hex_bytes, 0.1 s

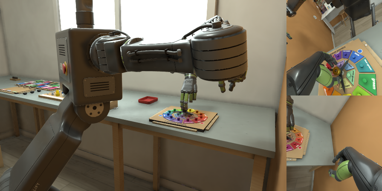R 297 151 740, 1 100 0, 87 -1 50, 13, tips 15 27 124, 15 67 125, 7 44 74, -10 40 66, -22 39 60. L 213 305 1043, 0 100 -1, 32 1 95, 40, tips 15 -18 124, 24 -73 126, 6 -73 125, -10 -40 60, -21 -39 55. Base. Camera 372, 0 23 97, 100 0 0

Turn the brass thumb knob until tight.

800800800800800800DDC80080080080080080080080080080080080080080080080080080080080080099F80080080080080080080080080080180380D800800800800800800
